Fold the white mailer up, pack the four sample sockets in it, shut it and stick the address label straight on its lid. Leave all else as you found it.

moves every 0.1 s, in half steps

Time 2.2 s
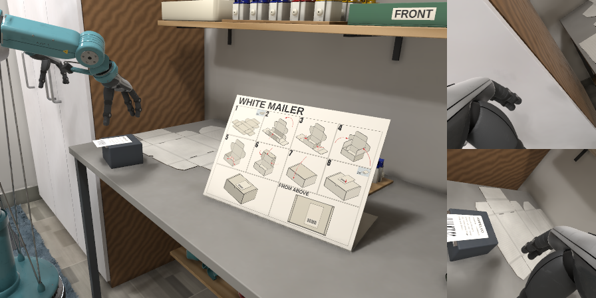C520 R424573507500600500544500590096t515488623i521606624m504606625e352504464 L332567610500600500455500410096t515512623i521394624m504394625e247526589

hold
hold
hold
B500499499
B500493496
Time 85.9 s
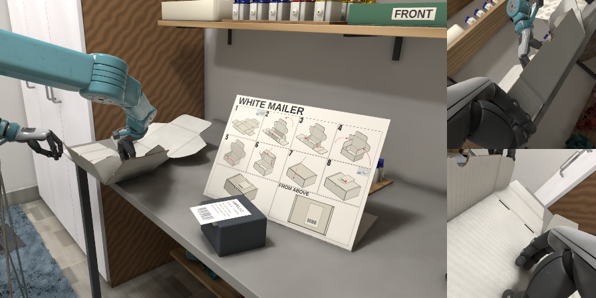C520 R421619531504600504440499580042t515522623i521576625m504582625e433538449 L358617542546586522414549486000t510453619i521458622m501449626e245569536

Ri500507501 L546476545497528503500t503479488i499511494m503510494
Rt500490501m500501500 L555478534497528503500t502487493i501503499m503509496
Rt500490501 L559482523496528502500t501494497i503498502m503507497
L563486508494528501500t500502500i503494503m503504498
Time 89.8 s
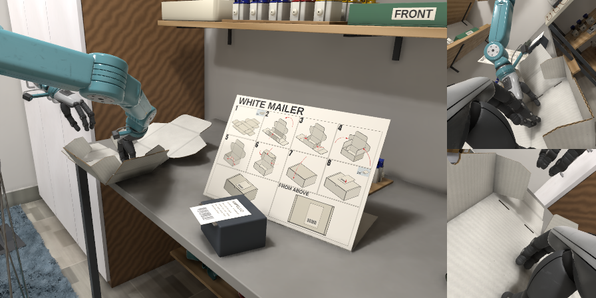C520 R421619531504600504440499580047t515520624i521579625m504584625e433538449 L379593546530595495414530542050t510487623i522422628m503421627e286523587

L468504526494462498500i499494498
L470504524493462496500t502501500
L470504524493462496500t501500501
L468506523493462496500t501500501
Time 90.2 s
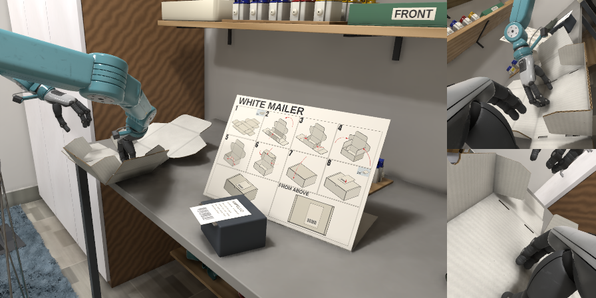C520 R421619531504600504440499580047t515520624i521579625m504584625e433538449 L372593551533594500407533515060t513491623i521416626m504416626e271532582

L469508521495464493500t501500501
L471512520496464492500e463514482
L473516517498464490500t501500500e471516484
L475518515499464489500e477520484
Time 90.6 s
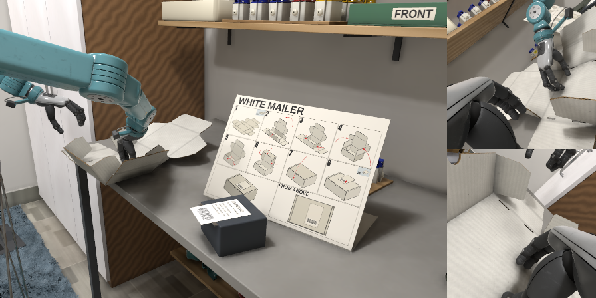C520 R421619531504600504440499580047t515520624i521579625m504584625e433538449 L366595556537593506408538490060t514491624i521416626m504416626e263535579

L474522512500464484500t501499500e478526482
L474522512502464481500
L477524509504466480500
L478526508505468481500t501500500
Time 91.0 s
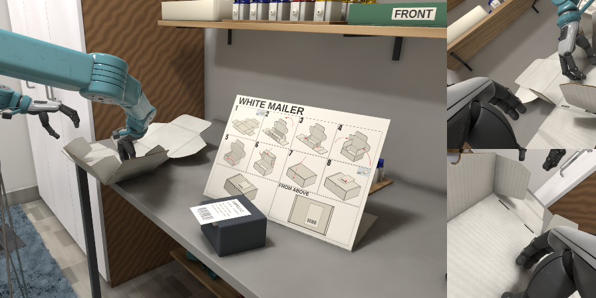C520 R421619531504600504440499580047t515520624i521579625m504584625e433538449 L360600558546587517419549467060t514491624i521416626m504416626e259541575

L478528508505468481500
L480528509504468480500
L480528509504468480500
L480530509505466481500
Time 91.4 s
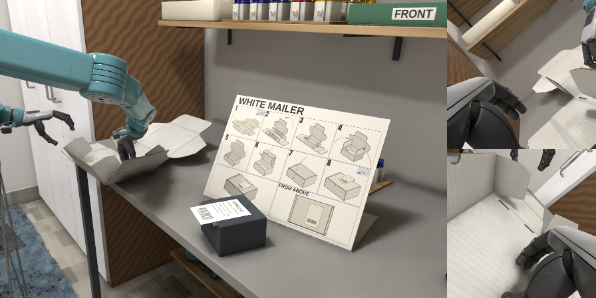C520 R421619531504600504440499580047t515520624i521579625m504584625e433538449 L356605561552579531436561452060t515491624i521416626m504416626e259551570

L480536509505466481500
L480542509504468483500
L485552509503474484500e521550468
L492562509502480488500
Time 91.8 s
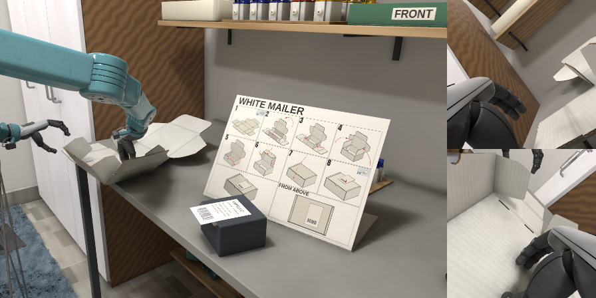C520 R421619531504600504440499580047t515520624i521579625m504584625e433538449 L351613563554571545457569442060t515491624i521416626m504416626e262562563

L502566510502490494500
L506562508
L506538505
hold
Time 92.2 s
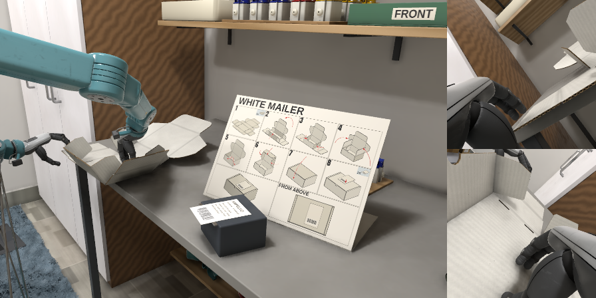C520 R421619531504600504440499580047t515520624i521579625m504584625e433538449 L352624564554569548462571441060t515491624i521416626m504416626e266568558

L500502500
hold
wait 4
L500500503
hold
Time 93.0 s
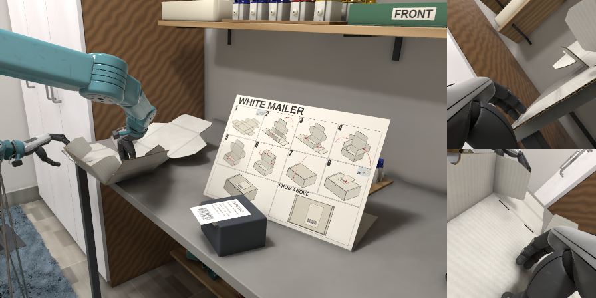C520 R421619531504600504440499580047t515520624i521579625m504584625e433538449 L352625564554569548461571441060t515491624i521416626m504416626e265568558

hold
hold
L515500513
L529498524
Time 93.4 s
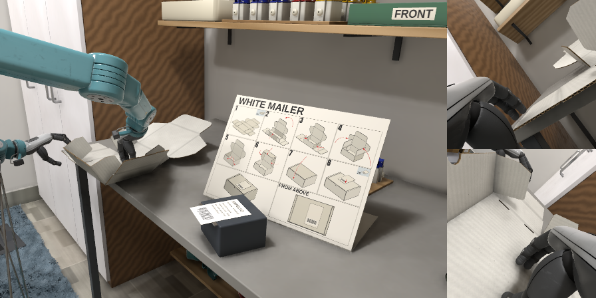C520 R421619531504600504440499580047t515520624i521579625m504584625e433538449 L353624566554569548461571441060t515491624i521416626m504416626e266568559

L533488529
L528474526
L516448518e498476524
L505424509e487466528
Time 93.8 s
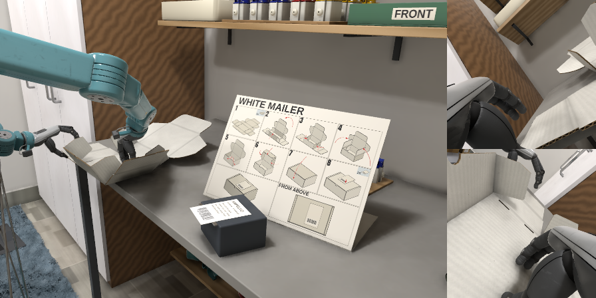C520 R421619531504600504440499580047t515520624i521579625m504584625e433538449 L358617571554569548461571441060t515491624i521416626m504416626e267566562

L507412498e485466524
L515410489499498502500e495476519
L527414483496498505500
L541420479492498506500
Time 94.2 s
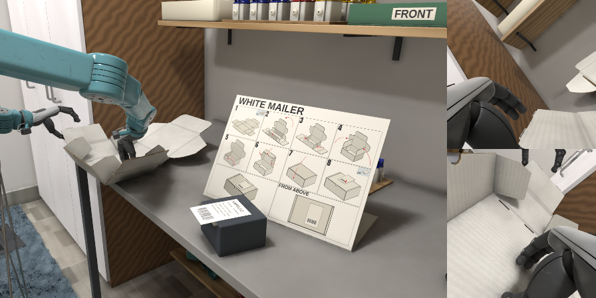C520 R421619531504600504440499580047t515520624i521579625m504584625e433538449 L361598568551572547460569439061t515492624i521416626m504416626e266560566

L551428472491498508500t500498501
L559436466491498508500
R502520491 L567448459490498510500t501497501e580534493
L571458455488498508500t501496500e595536488
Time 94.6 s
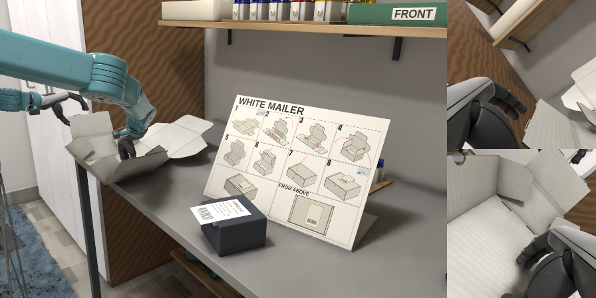C520 R421619531504600504440499580050t515518624i520581625m504584625e433538449 L373586560546578542457561434062t514493625i521416626m504416626e278565566

L573470449490498510500
L573482446491498508500t501496500
L573492443492498506500
L560500449493500505500t501499500e581522461
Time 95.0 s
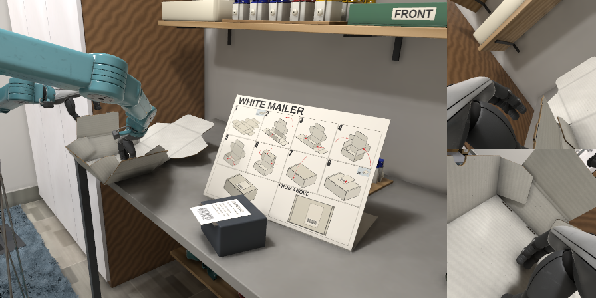C520 R421619531504600504440499580050t515517624i520581625m504584625e433538449 L388583549541583538455554429058t514489625i521416626m504416626e299573559

L508502494499500502500e511500499
L453502544504500495500t502500500e434478536
L420514569508502491500t502501500e386464551
L416528568510502490500e374456544
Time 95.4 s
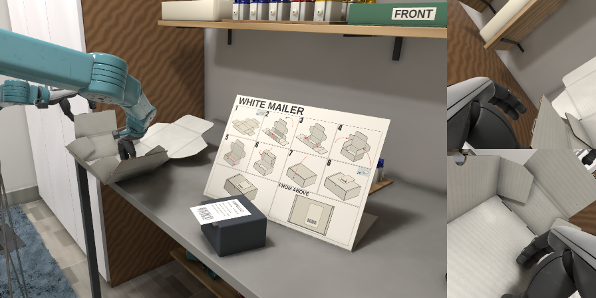C520 R421619531504600504440499580050t515517624i520581625m504584625e433538449 L378584557545580540456558432058t516489625i521416626m504416626e291570563

L421546562512502492500t500502500e383454529
L427560554510502490500e399454516
L430570541510502490500
L436568525509502492500t499501500
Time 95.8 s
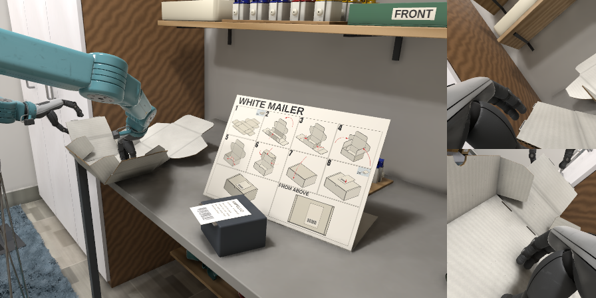C520 R421619531504600504440499580050t515517624i520581625m504584625e433538449 L363596567550573545460567437059t516490625i521416626m504416626e269561567

L440548497507502495500
L448524478
L469510477
hold
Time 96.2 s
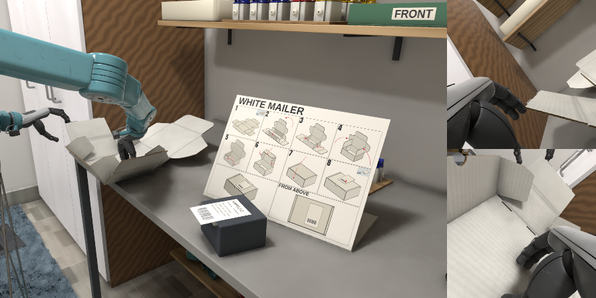C520 R421619531504600504440499580050t515517624i520581625m504584625e433538449 L354601564552572546460569439060t515491625i521416626m504416626e262560565

hold
L502500501
hold
L507494501493502499500t500506500i500494500m500494500
L517480498480506496500t500512500i500488500m500489500
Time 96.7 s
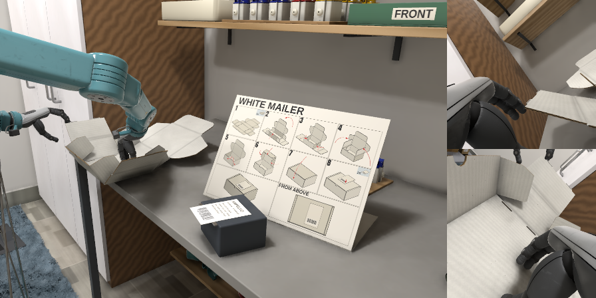C520 R421619531504600504440499580050t515517624i520581625m504584625e433538449 L354601563552572545460567438062t515492625i521415626m504414626e261559565

L525468498469508493500t500516500i500484500m500484500
L527466496467510493500t500513499i500488499m500487499
L528468494468512489500i500493499m500492499
L528468494470516480500
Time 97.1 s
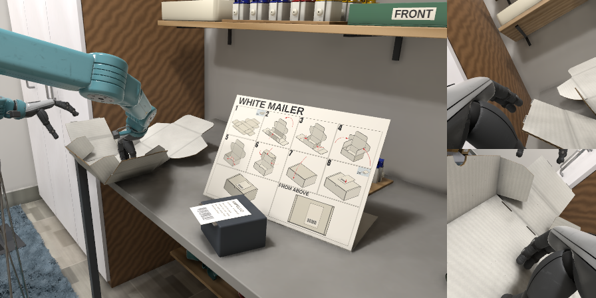C520 R421619531504600504440499580050t515517624i520581625m504584625e433538449 L359594562559577524459555427095t515508624i521398625m504398625e260553569

L530470498468518479500e489456522
L532474503465520486500
L536478506461516497500
L541480507462510505500
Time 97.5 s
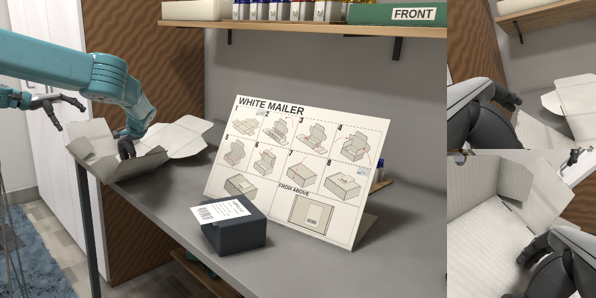C520 R421619531504600504440499580050t515517624i520581625m504584625e433538449 L366589561568573497454540420096t515509624i521397625m504397625e259545573

L545482508462506508500
L548486511465504505500
L548488514466506501500
L548490514467508496500
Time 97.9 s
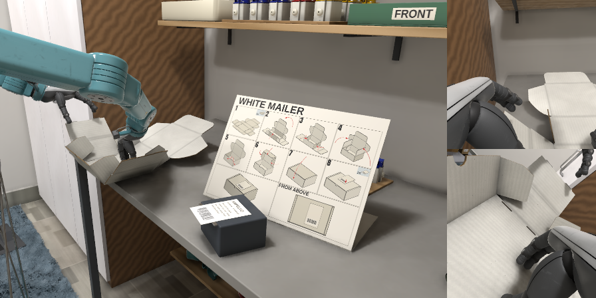C520 R421619531504600504440499580050t515517624i520581625m504584625e433538449 L376585562565572475450517415096t515509624i521397625m504397625e265543577

L548492514465510495500
L550494512464510494500
L555498512465510492500
L562506510465510492500
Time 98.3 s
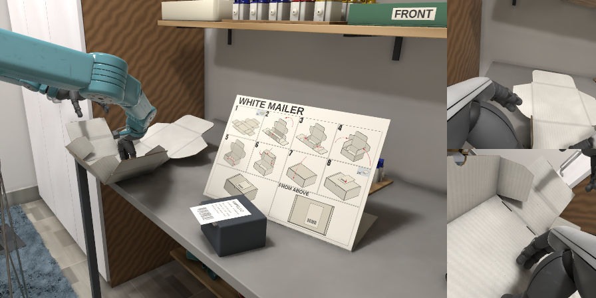C520 R421619531504600504440499580050t515517624i520581625m504584625e433538449 L386583563566560454444498417096t515509624i521397625m504397625e271543579

L573518508467510493500
L586532506468508495500e586510511
L594544502468508495500
L597550499468510495500
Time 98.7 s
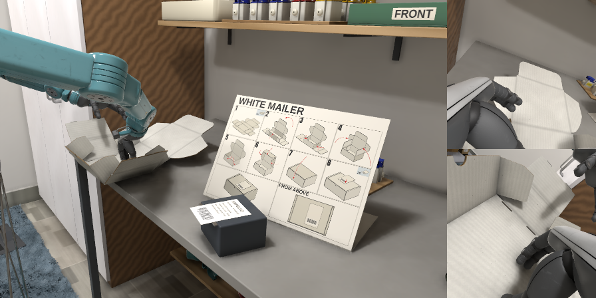C520 R421619531504600504440499580050t515517624i520581625m504584625e433538449 L403588564564543437438481424096t515509624i521397625m504397625e288544581

L577540501475506495500
L539518503488502498500
L509508502
hold
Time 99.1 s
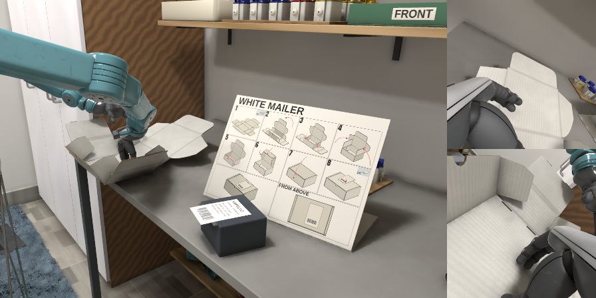C520 R421619531504600504440499580050t515517624i520581625m504584625e433538449 L413593563563534430435474429096t515509624i521397625m504397625e301542582

hold
hold
hold
L498526499
L494548495
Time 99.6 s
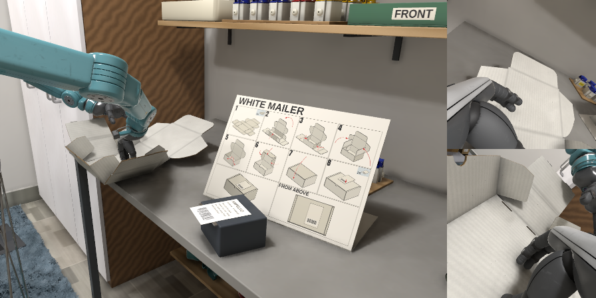C520 R421619531504600504440499580050t515517624i520581625m504584625e433538449 L412595563563534430435474429096t515509624i521397625m504397625e301543581

L483540483
L472516474498500499500
R500520490501498498500 L464496471498502496500
R500520490503500497500 L464488471497504495500
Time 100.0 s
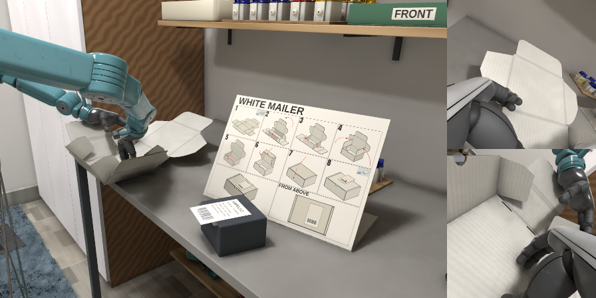C520 R421619531504600505440499580050t515517624i520581625m504584625e433538449 L407599559563533430434475429096t515509624i521397625m505395625e295550579

R500520490502500494500 L464488468497506495500
R500520490504500493500 L465492466496508492500
R500520490505500494500 L464498465495508491500m498502501
R502520491504498495500 L464506465495510491500m498503501
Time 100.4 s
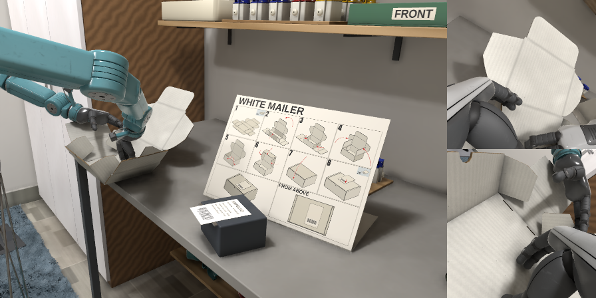C520 R421619531509599508440498580051t515517624i521581625m504584625e434536448 L400596552562528427429478433096t515509624i521397625m506395625e287552577

R502520491502498494500 L464512465496510492500
R502520491502500494500 L464520465498508493500m497503501
R502520491505500494500 L467526465499506492500
R502520491504500495500 L471532469502502491500m496502500
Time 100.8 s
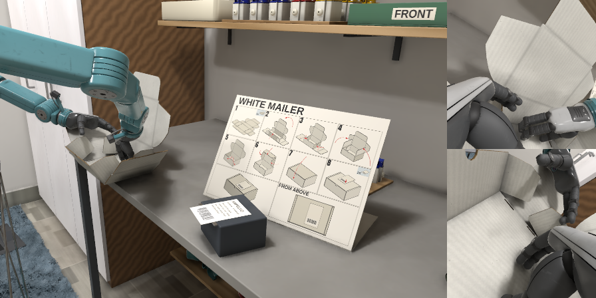C520 R421619531513598512440498580051t515517624i521581625m504584625e435535447 L392598545559524423424484437096t515509624i521397625m506397626e281555575

R502520491501500496500 L482526480
L492516491
hold
Lm495500500
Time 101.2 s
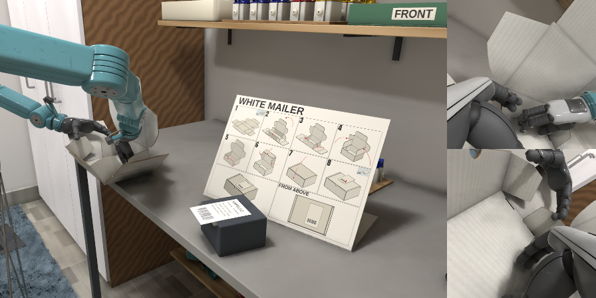C520 R421619531515598513440498580051t515517624i520581625m504584625e436534447 L390600543560523424424488436096t515509624i521397625m506398625e278558572

Lm495500500
L500514500501500498500t500493501i500507501m498506500
L500522500509502489500t500487501i500513501m499511500
L500524500509502486500t500487500i500512500m499512500
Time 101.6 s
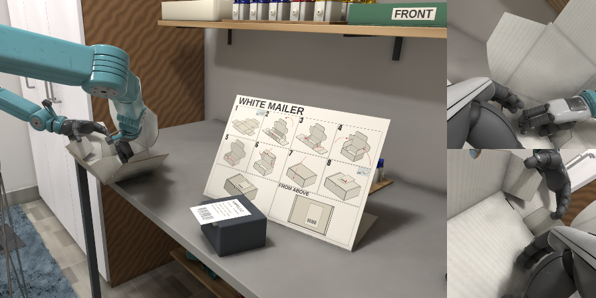C520 R421619531515598513440498580051t515517624i520581625m504584625e435534447 L390601543561524424423496436079t515500625i521407626m506404625e278560571

L503518500504500493500t500490499i500509499m498512500
Lt499491499i500509499m498512500
L503512500t498488500i500511500m498512500
L504512501t497487500i500512500m498512500
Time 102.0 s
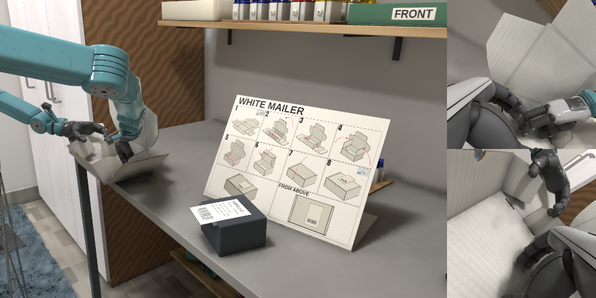C520 R421619531515598513440498580051t515517624i520581625m504584625e436534447 L390602543562523425423499436054t518487624i521420625m506416625e278561570

L504512501t497489500i500512500m498512500
L503514500t498491500i500512500m499512500
L503514500497500500500t498491500i500512500m499512500
L504514501t498491500i500505500m499511500
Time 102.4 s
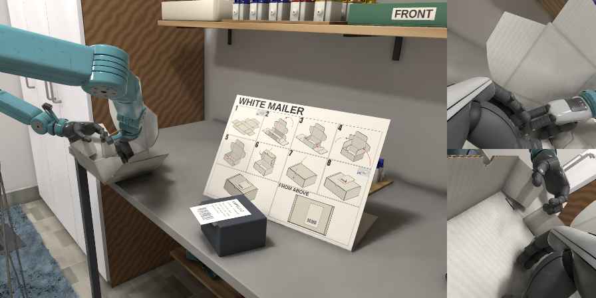C520 R421619531515598513440498580051t515517624i520581625m504584625e435534447 L391602543562522425423499436026t517474625i521435626m505431625e279562570

L504512501t498497500i500504500m499505500
R502496491 L504512501t498496500m499504500
R497452487e516446493 L504512501t499486496i499511497m499504498
R493406489e521410487 L504514501497500500500t501471488i499520492m499509496
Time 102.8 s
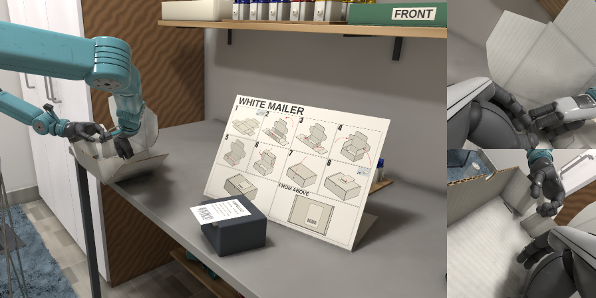C520 R421612529515598513440499580058t515511625i521583626m504584625e437529446 L392602544562522425423500436007t516463623i521443624m505440624e280562570

R492386491t500498500i500501500m500501500e519404477 L502514501498500499500t503470486i499519492m499509496
R498388480503500505500e519426458 L504514501t501487495i500507497m499504499
R511394465505500512500e521452430 L504514501500502500500t501498500i500502500m499498502
R523400449510502516500 L504514501t500502501i500500501m499495503
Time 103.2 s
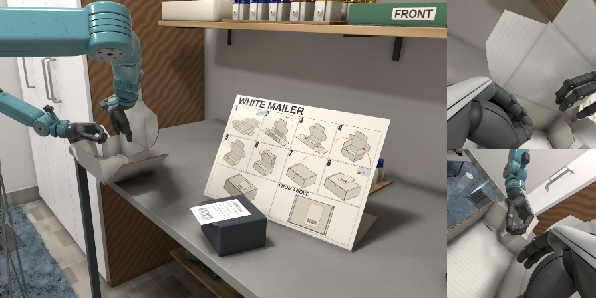C520 R421590524510598516440493580060t515510625i521584626m504584625e441513438 L392603544562522425423503437000t516455620i521445623m505446622e281563569

R533406441513502519500 L503514503500500500500t500504502i500498501m499494503
R541432431513502521500 L503514503498500499500t500506502i500497500m499494502
R556468416513500521500 L503516503498500499500t499507502i500497500m499493502
R566498407513500521500e489552387 L505516504500500500500t499507502i500497501
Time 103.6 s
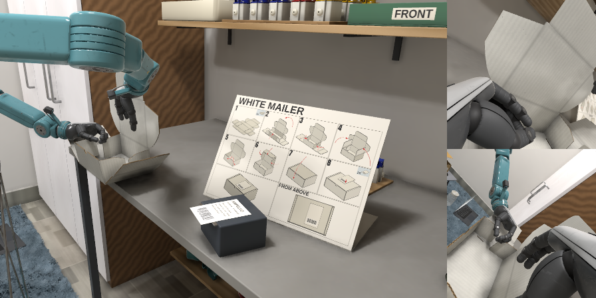C520 R430578509497597526443477579060t515510625i521584626m504584625e443517414 L393603544563521425423505437002t517460622i521442624m505445622e281563569

R573514405513502521500e482546402 L505518504501500498500i500497501
R572520406513502521500e478540417 L503520505501500498500t498505502
R570522408515502520500e478534433 L502522507501500498500t498505501i500498500m499493502
R570520408515502520500e478532445 L502522507500500500500
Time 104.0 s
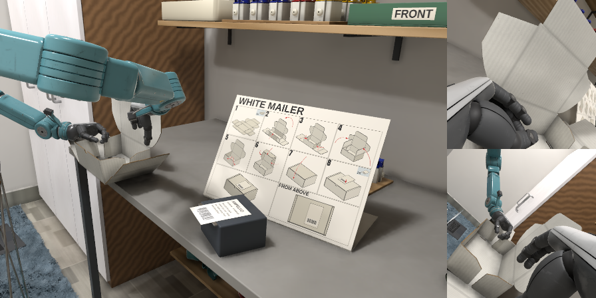C520 R444581489483592536449461576060t515510625i521584626m504584625e439525396 L394603544563520425423510437007t518464624i521439625m505445623e282564568

R570520408513502519500e479538459 L503522505497500500500
R559532422512502517500e482544478 L502522507i500499501
R543552445507500514500e486548499 L502524507497498503500
R526568472504500508500e490552515
